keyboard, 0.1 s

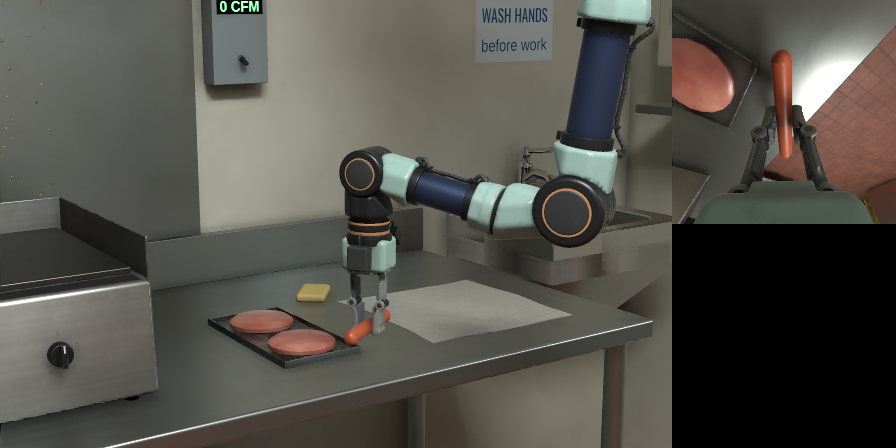R 44 452 1496, -1 100 -1, 91 1 -41, 19. Base. Camera 521, 0 20 98, 100 1 0

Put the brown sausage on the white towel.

> d10 w20 q3 j1 x5
